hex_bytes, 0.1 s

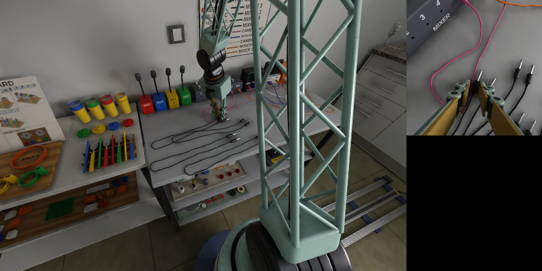R 90 580 688, 18 97 14, 79 -6 -61, 24. Base. Head -22 47. Camera 607, 0 74 68, 100 0 0

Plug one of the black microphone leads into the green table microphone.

800800800800800800FF7800800800800800
